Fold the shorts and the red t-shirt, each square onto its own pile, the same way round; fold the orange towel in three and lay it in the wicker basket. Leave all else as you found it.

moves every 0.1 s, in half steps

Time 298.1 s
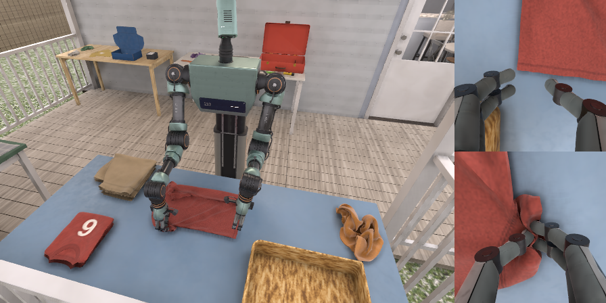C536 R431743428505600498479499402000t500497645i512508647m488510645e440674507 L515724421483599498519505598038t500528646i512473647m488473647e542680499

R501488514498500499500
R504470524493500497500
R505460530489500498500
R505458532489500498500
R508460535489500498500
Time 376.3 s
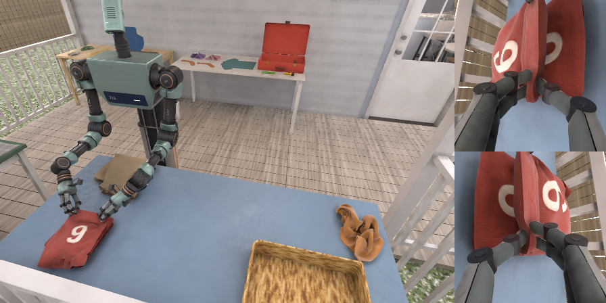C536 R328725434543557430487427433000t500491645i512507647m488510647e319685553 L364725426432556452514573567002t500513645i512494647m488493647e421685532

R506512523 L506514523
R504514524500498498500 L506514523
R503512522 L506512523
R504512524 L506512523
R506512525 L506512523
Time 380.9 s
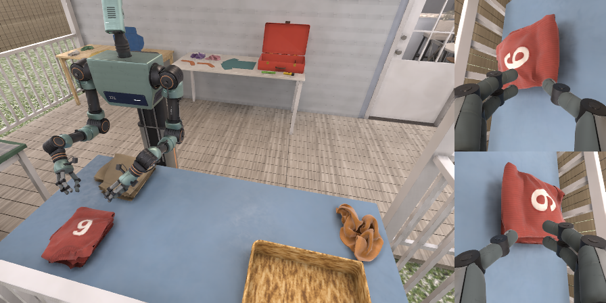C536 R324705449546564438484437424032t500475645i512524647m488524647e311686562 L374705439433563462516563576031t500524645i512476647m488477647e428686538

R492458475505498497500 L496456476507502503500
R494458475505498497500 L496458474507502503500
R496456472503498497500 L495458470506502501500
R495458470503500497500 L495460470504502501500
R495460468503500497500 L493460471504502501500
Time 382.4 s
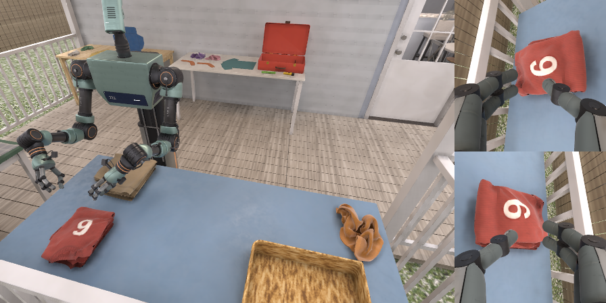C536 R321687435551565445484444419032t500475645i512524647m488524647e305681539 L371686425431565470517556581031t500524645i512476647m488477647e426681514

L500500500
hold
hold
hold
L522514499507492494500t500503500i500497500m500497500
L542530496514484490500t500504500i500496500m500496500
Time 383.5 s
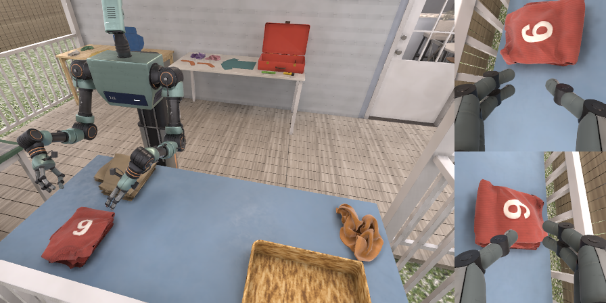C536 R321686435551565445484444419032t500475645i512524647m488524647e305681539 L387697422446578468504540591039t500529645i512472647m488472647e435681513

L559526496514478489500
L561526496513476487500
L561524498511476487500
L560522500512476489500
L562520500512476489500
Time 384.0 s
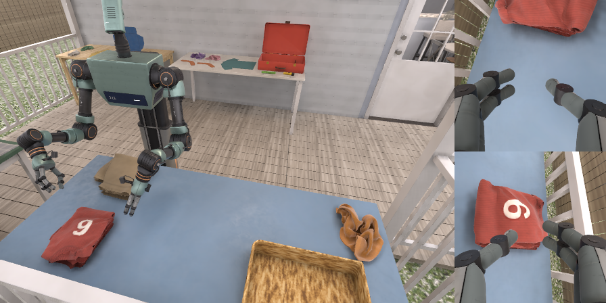C536 R321687435551565445484444419032t500475645i512524647m488524647e305681539 L403705421461586468488530595039t500529645i512472647m488472647e443681513

L564518499509474488500
L562518500509476488500
L564516501509474488500
L566512501507474488500
L562510502505474488500
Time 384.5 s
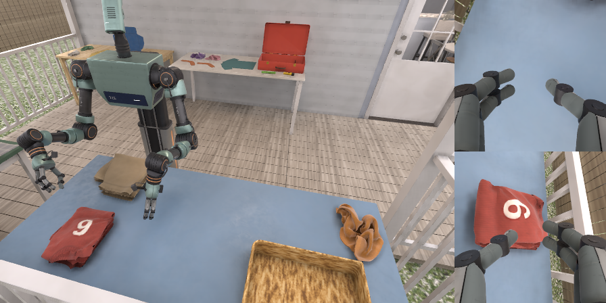C536 R321687435551565445484444419032t500475645i512524647m488524647e305681539 L421710421478593469469524592039t500529645i512472647m488472647e451679513

L564510501505474488500
L564508503505474486500
L564506503505474486500
L566504503505474486500
L565502505504474489500
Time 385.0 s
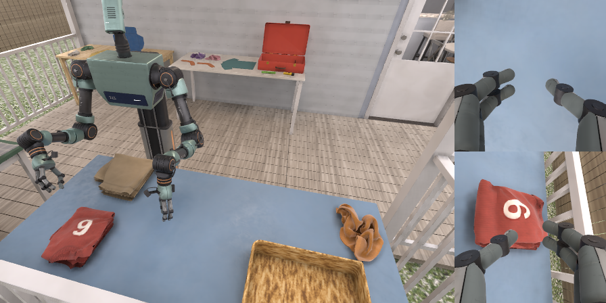C536 R321687435551565445484444419032t500475645i512524647m488524647e305681539 L438712421496595470450524583039t500529645i512472647m488472647e458677513

L565500505503472487500
L567498505501472487500
L565496505501474487500
L565496507499474488500
L563492506499474488500
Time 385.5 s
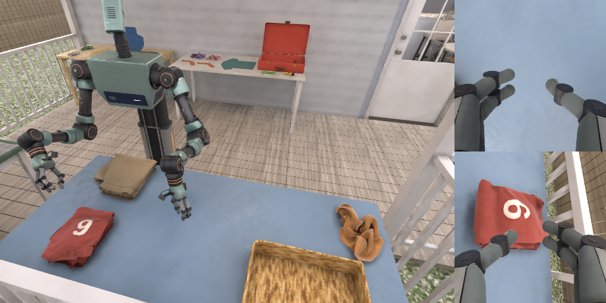C536 R321686435551565445484444419032t500475645i512524647m488524647e305681539 L456712422513595473434529570039t500529645i512472647m488472647e466674514

L565490507499472486500
L565488507497472486500
L563488508497474486500
L563484508497474486500
L560484509495476487500
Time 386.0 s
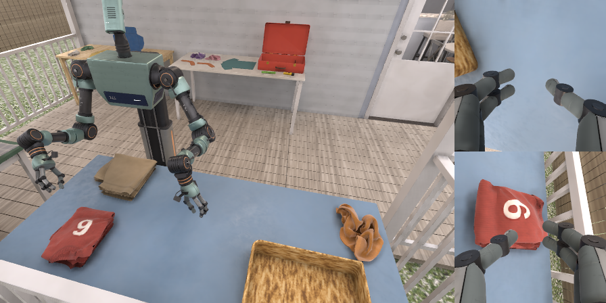C536 R322686435551565445484444419032t500475645i512524647m488524647e305681539 L474710423531592476423539551039t500529645i512472647m488472647e473670514

L537488508496484491500
L512494505499494496500
L500496502
hold
hold
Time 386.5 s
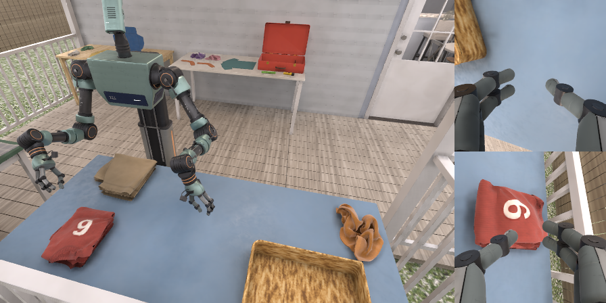C536 R321687435551565445484444419032t500475645i512524647m488524647e305681539 L479708424536591478421542545039t500529645i512472647m488472647e475669514

B499503500
B498509500
B497517500
B496524500
B495531500
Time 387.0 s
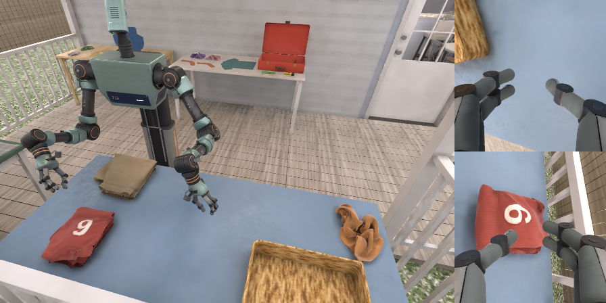C536 R327687435552565444483444419032t500475645i512524647m488524647e311681539 L484708424536590478422543545039t500529645i512472647m488472647e481669514

B494537500
B493543500
R502498501 B492547500
B491552501
B490558501
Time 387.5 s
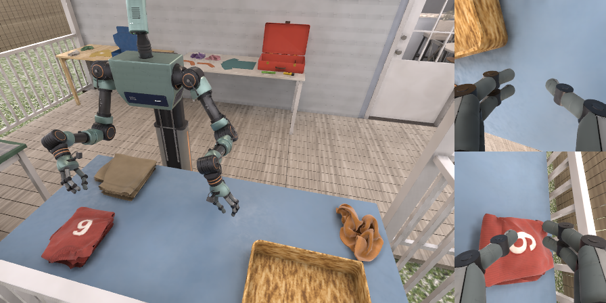C536 R351687434552565445484444419032t500475645i512524647m488524647e334681538 L508708423536591478421542545039t500529645i512472647m488472647e504669513

B489563500
B489565500
B488568501
B487572501
B487571500
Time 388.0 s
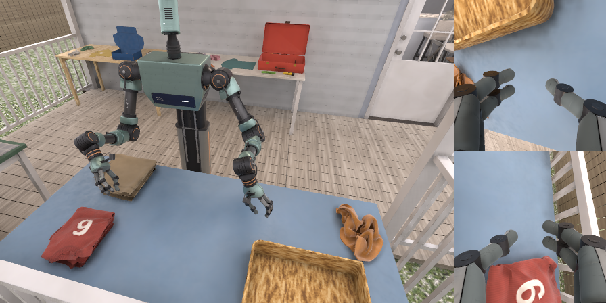C536 R387687432552565445484444419032t500475645i512524647m488524647e370681537 L544708422536591478421542545039t500529645i512472647m488472647e540669512

B488573500
B488574501
B487575501
B487572500
B487572500
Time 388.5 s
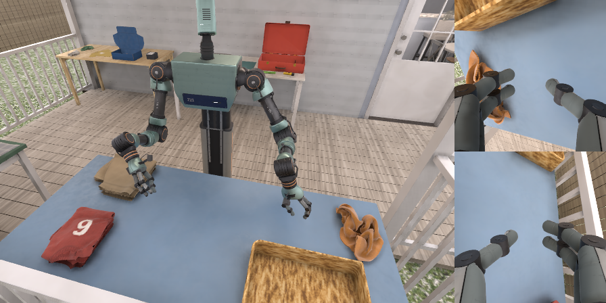C536 R427687431552565445484444419032t500475645i512524647m488524647e409681535 L584709421536591478421542545039t500529645i512472647m488472647e579669511

B488569500
B488567501
B489563501
B490560501
B491554500
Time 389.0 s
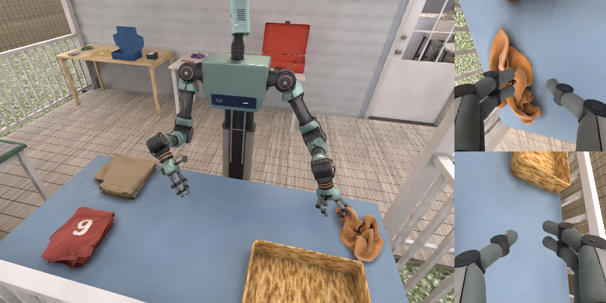C536 R462686430552566445484444419032t500475645i512524647m488524647e445681534 L619709421536591478421542545039t500529645i512472647m488472647e614669510

B492549500
B492545500
B494538500
B494533500
B496526500
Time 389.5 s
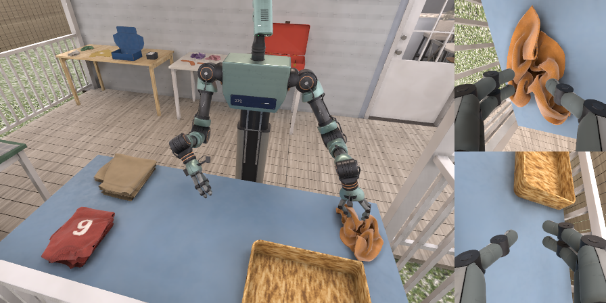C536 R485686429552566445484444419032t500475645i512524647m488524647e467681533 L642708420536591478421542545039t500529645i512472647m488472647e637669510

B497519500
B498512500
hold
hold
hold
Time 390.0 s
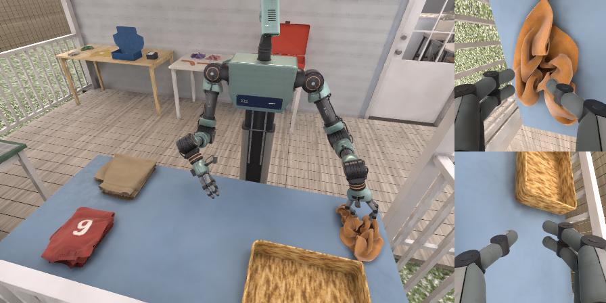C536 R491687429552566445484444419032t500475645i512524647m488524647e473681533 L648708420536591478421542545039t500529645i512472647m488472647e643670509

hold
hold
hold
hold
hold
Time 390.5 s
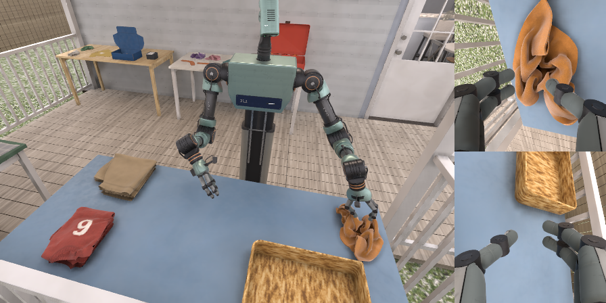C536 R490687429552565445484444419032t500475645i512524647m488524647e473681533 L647708420536591478421542545039t500529645i512472647m488472647e643669509

hold
L487502487499500496500
L475508473498498492500
L467512467498498490500
L465512467498498490500
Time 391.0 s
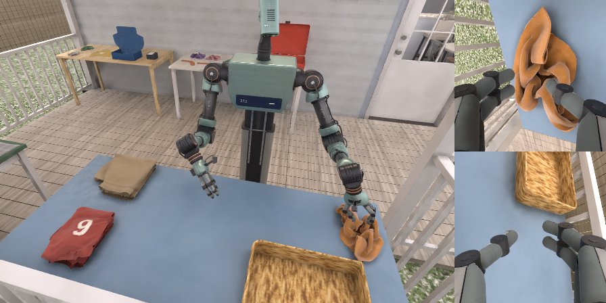C536 R490687429552565445484444419032t500475645i512524647m488524647e473681533 L644710415540589477423546544040t500529645i512472647m488472647e634673505

L465510467496498491500
L467510467495498489500
L469510466495498489500
L469510466498498490500
L467512465498498490500
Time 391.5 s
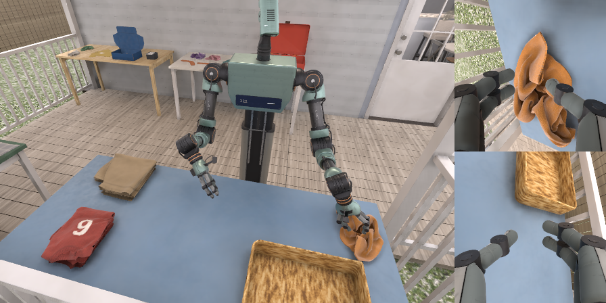C536 R490686429552565445484444419032t500475645i512524647m488524647e473681533 L635714405548584476426554541040t500529645i512472647m488472647e617675498

L468512469496498491500
L481506482
hold
L500496502500500500500
hold
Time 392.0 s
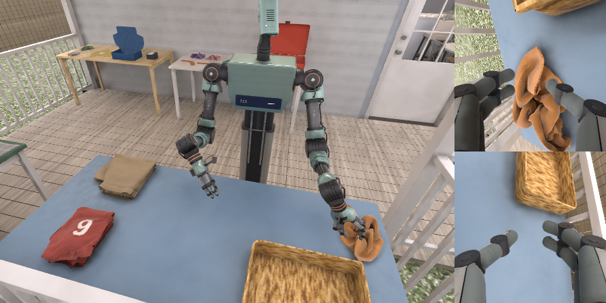C536 R490687429552565445484444419032t500475645i512524647m488524647e473681533 L631715401552582476428557539040t500529645i512472647m488472647e611674494

hold
hold
hold
hold
L499496504
hold
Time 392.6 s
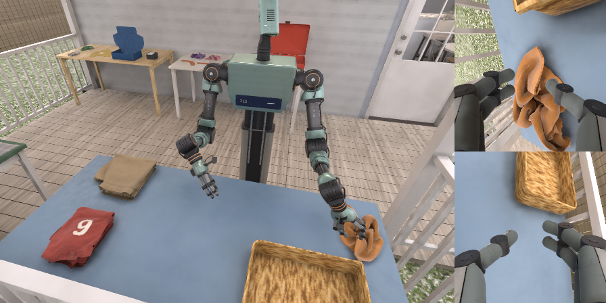C536 R490687429552565445484444419032t500475645i512524647m488524647e473681533 L631715401552582476428557539040t500529645i512472647m488472647e611674494

hold
hold
L509506496500492508500
L516516490498484517500
L519520485496482519500
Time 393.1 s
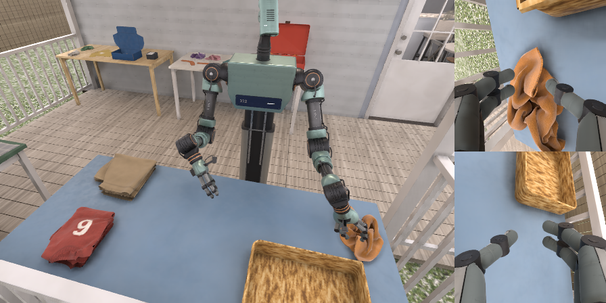C536 R490687429552565445484444419032t500475645i512524647m488524647e473681533 L633718399547585479421552534040t500529645i512472647m488472647e612672492

L518520488497482521500
L516518488499482521500
L516518490499482521500
L514520490498484519500
L514520490498484517500
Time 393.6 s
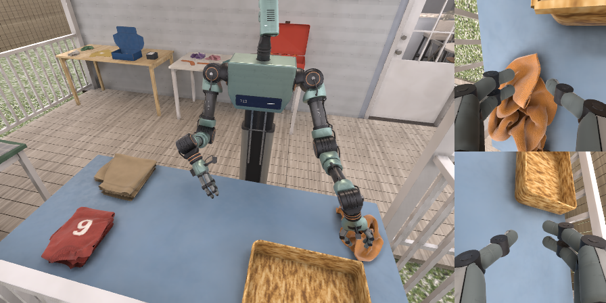C536 R490687429552565445484444419032t500475645i512524647m488524647e473681533 L637724396535592484409537519040t500529645i512472647m488472647e617666486

L510520491497486515500
L511520493497488515500
L509520496497488515500
L509518496497488513500
L508520498499488513500
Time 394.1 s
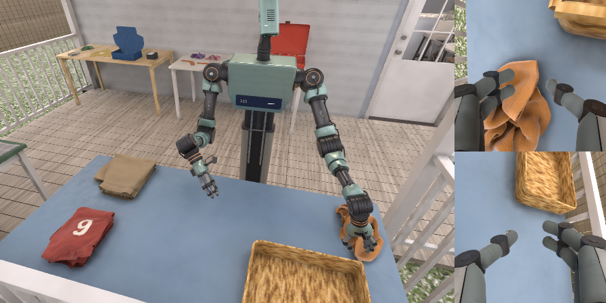C536 R490687429552565445484444419032t500475645i512524647m488524647e473681533 L640730394524596486404525508040t500529645i512472647m488472647e620662482

L506518499499490513500
L502510500498494509500
hold
hold
hold
hold
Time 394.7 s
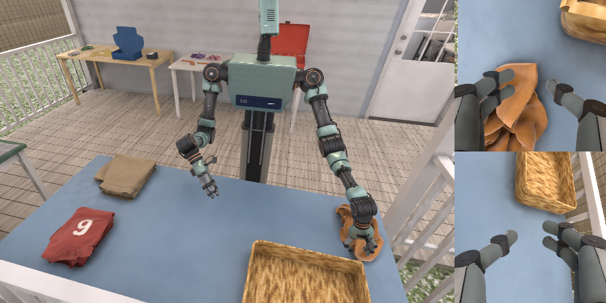C536 R490687429552565445484444419032t500475645i512524647m488524647e473681533 L640732393520597486402520504040t500529645i512472647m488472647e621660480

L502508501
L504520501
L506526499
L504524499
L504524499
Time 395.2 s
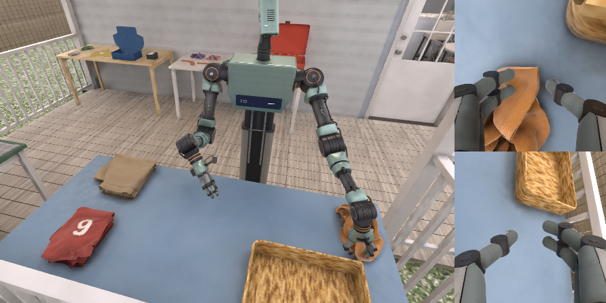C536 R490687429552565445484444419032t500475645i512524647m488524647e473681533 L641737393520597486402520504040t500529645i512472647m488472647e619657477

L504522501
L503512503
hold
hold
hold
hold
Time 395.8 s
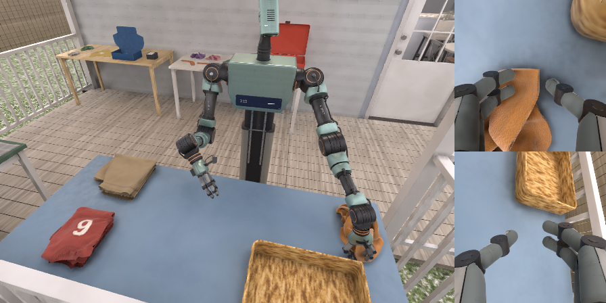C536 R490687429552565445484444419032t500475645i512524647m488524647e473681533 L642741392520597486402520504040t500529645i512472647m488472647e618654474

hold
L499494506
hold
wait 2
Lt500496500i500504500m500504500
Li500505500m500505500
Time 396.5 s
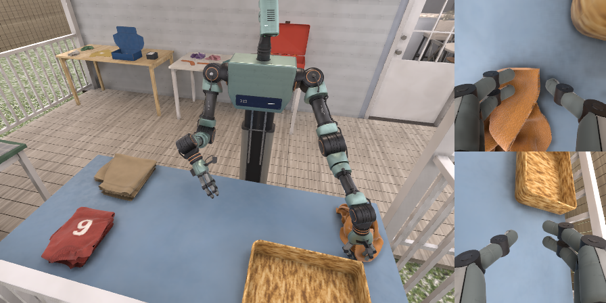C536 R490687429552565445484444419032t500475645i512524647m488524647e473681533 L642741393520597486402520504039t500528645i512473647m488473647e618655475

Lt500496500i500505500m500505500
Lt500496500i500505500m500505500
Lt500496500i500505500m500505500
Lt500496500i500505500m500505500
Lt500496500i500505500m500505500
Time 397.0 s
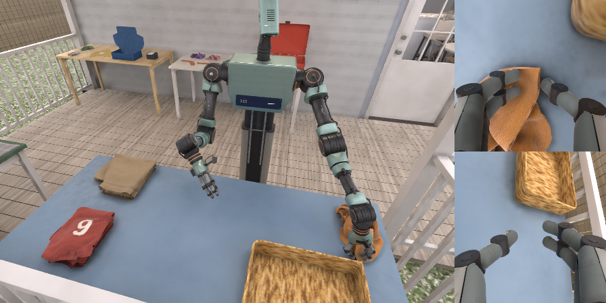C536 R490687429552565445484444419032t500475645i512524647m488524647e473681533 L642741393520597486402520504024t500522645i512480647m488480647e618655475

Lt500496500i500505500m500505500
Lt500496500i500505500m500505500
Lt500496500i500505500m500505500
Lt500496500i500505500m500505500
Lt500496500i500505500m500505500
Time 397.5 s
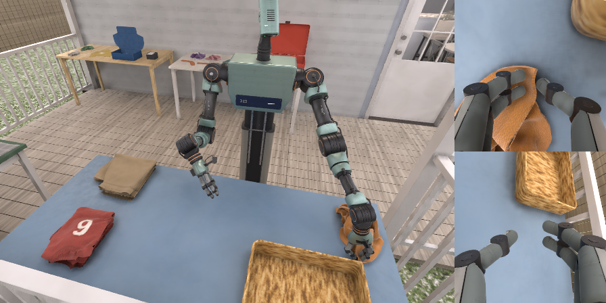C536 R490687429552565445484444419032t500475645i512524647m488524647e473681533 L642741393520597486402520504012t500516645i512487647m488487647e618655475

Lt500496500i500505500m500505500
Lt500496500i500505500m500505500
Lt500496500i500505500m500505500
Lt500496500i500505500m500505500
Lt500496501i500506500m500506500
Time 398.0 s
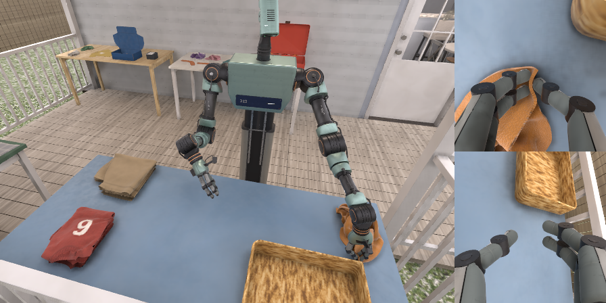C536 R490687429552565445484444419032t500475645i512524647m488524647e473681533 L642741393520597486402520504002t500511646i512493647m488493647e618655475

Lt500495500i500506499m500507499
Lt500498499i500504499m500505499
Lt500484493i500513494m500514494
Lt500472484i500523488m500523487
Lt500464476i500530482m500530481
Lm500529482
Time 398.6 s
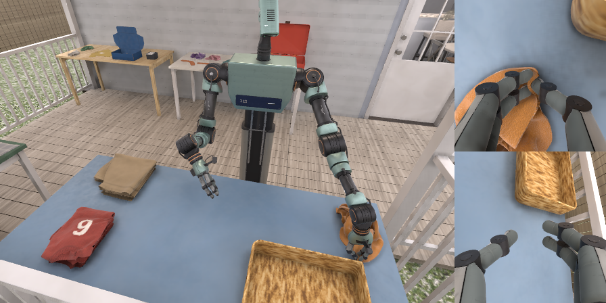C536 R490687429552565445484444419032t500475645i512524647m488524647e473681533 L642741393520597486402520504000t500508645i512497647m488496647e618655475

Li500527483
Lt500468478
hold
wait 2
R497500507500498498500t500492500i500508500m500508500 L498474509505504505500
R495502512499494496500t500489500i500511500m500511500 L497450515509510510500
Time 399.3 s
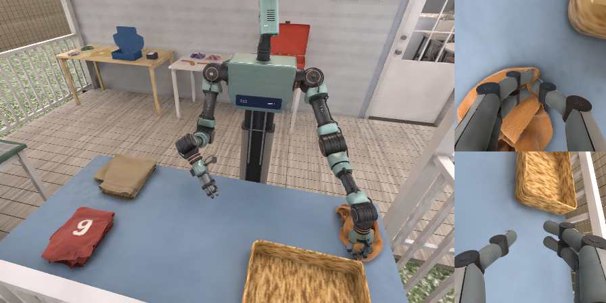C536 R490687430553565445484444419038t500472646i512527647m488527647e472681534 L642738393517598488402518506000t500508645i512498647m488497647e619655475

R491502514501494496500 L496438519510514514500
R492502516501494496500t500495500 L492440520510516514500
R492502516501494496500 L492440518508518515500
R491504514499494496500 L490442519506518515500
R491502512499494496500 L490444519505518513500
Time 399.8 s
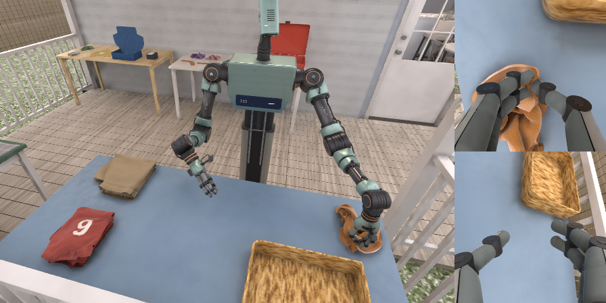C536 R488688433558563449487445418053t500465646i512534647m488534647e467680536 L639723398503600493403505522000t500508645i512498647m488497647e627658481

R491500514501494496500 L488442519503518514500
R491500514501494496500 L484446520501518514500
R491500514499494494500 L484444520499520513500
R489498515499496494500 L482446521497520513500
R489498515501496496500 L482446521497520513500
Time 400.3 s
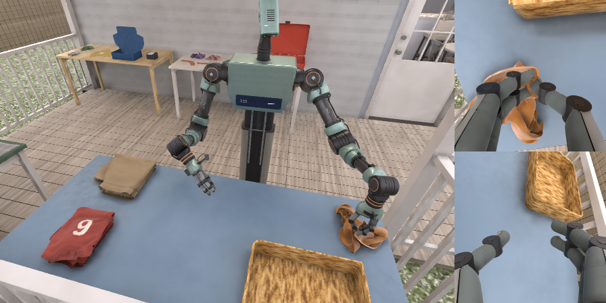C536 R486688436563560452488446417053t500465646i512534647m488535647e461680539 L635709402491599492408494539000t500507645i512498647m488497647e635659486

R490498517501494496500 L481448523496522511500
R491498514501494494500 L476446522495522512500
R491498514499496494500 L476450522495522512500
R489498515499496496500 L476450520495522512500
R490496517501496496500 L474448522493522512500
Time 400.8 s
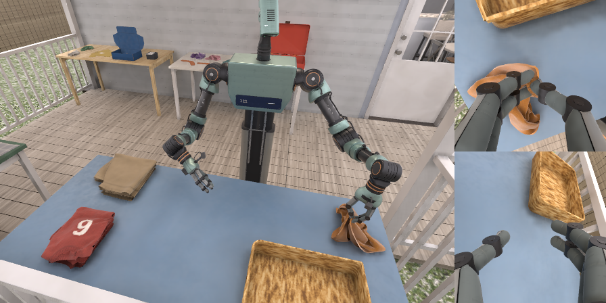C536 R483688440568558455490446416053t500465646i512534647m488535647e456678541 L629696407479597490419488557000t500507645i512498646m488497647e642658490

R489496515501496494500 L473448523493522512500t500469479
R489496515501494494500 L471448523492522510500
R489496515 L470450521492522510500
R487494515499496496500 L468450522490522511500
R487494515499496494500 L468450522490522511500
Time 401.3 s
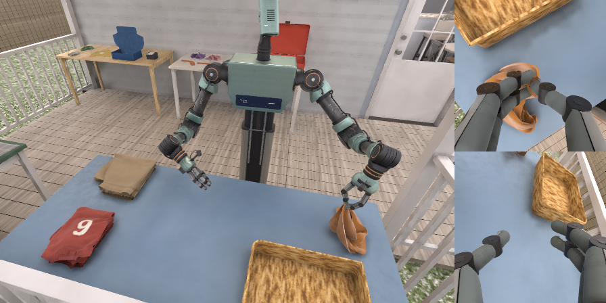C536 R481687443572555458491447416053t500465646i512534647m488535647e451677544 L621683413468594488433487573000t500507645i512498646m488497647e648656494

R489492515501496494500 L466452522492522510500
R489492515501496494500 L464452523492522510500
R487494515501496494500 L464452521490522511500
R487494515501496494500 L464452521490522511500
R489492515499498494500 L462452523490522511500
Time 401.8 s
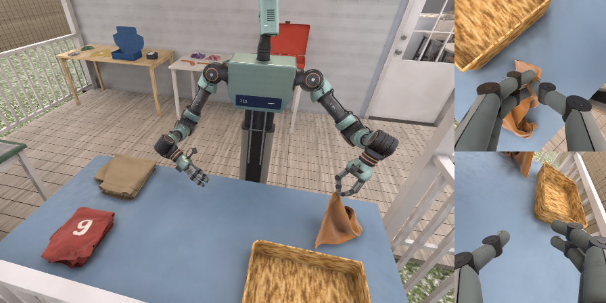C536 R478685447577551461491448415053t500465646i512534647m488535647e446675546 L611670418458590487450489586000t500507645i512499646m488497647e652653495

R487490515499498494500 L460452524490522511500
R487490515499496494500 L460452522490520511500
R487490513501496496500 L458452522488520511500
R489490513501498494500 L458454522488522511500
R487488513501498494500 L456454523488522511500
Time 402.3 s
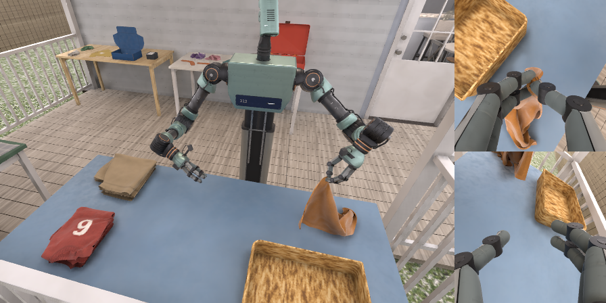C536 R475683450580547462490448415053t500465646i512534647m488535647e441672549 L600658423448584488468494595000t500507645i512499646m488497647e653651494

R487488515499496494500 L456454521488520511500
R487488515499496494500 L454452521488520511500
R487488513501498494500 L454452523489520513500
R487488513501498494500 L452452524487520513500m500526484
R487486513499498494500 L452452522487520513500
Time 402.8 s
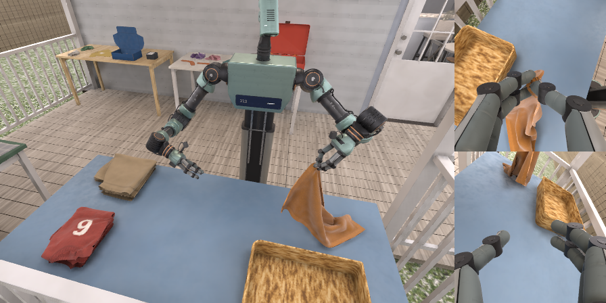C536 R471680453583542464490449415053t500465646i512534647m488535647e437669551 L587646428437577489486503599000t500507645i512499646m488497647e651651491

R487486513499498494500 L452454522487520513500
R487486513501498494500 L452454522487520513500
R487484513501498494500 L449454520487518515500
R486484511499498494500 L449454520485518516500
R486484511499500494500 L448452523486518518500
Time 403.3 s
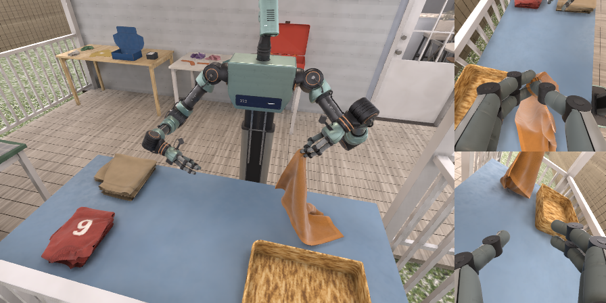C536 R468676456586537465488449415053t500465646i512534647m488535647e433666553 L574634433426567491502514599000t500507645i512499646m488497647e644653486

R486484511499500494500 L448452523486518518500
R487482513499498494500 L447452521486518518500
R486484511501498494500 L447454519486516518500
R486482511501500494500 L445452519486516520500
R486482511499500494500 L445452519484516520500
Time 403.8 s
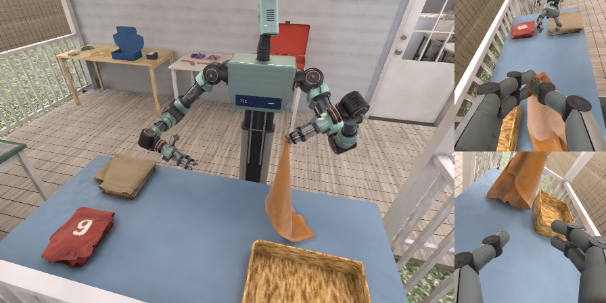C536 R464672458588533466486450415053t500465646i512534647m488535647e429663556 L559622438415553496513528595000t500507644i512499646m488497647e633655481

R488480511499500494500 L445452521484516520500
R488480511499500494500 L445454521487516522500
R486480511499498494500 L445452519487516522500
R486480511499498494500 L443452518485516522500i500524485
R486480510499500494500 L444452517485514522500
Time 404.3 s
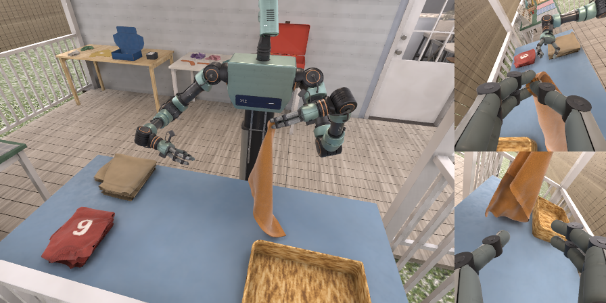C536 R460667461590528466484449415053t500465646i512534647m488535647e425659558 L544610442407536503519543588000t500507644i512499646m488497647e616657476

R486480510501500494500 L443452518487512524500
R488478509501500494500 L443450518487512524500
R488478509498500492500 L441450518485514524500
R488480509 L446454515487512522500
R494486508499500496500 L467470510493506514500
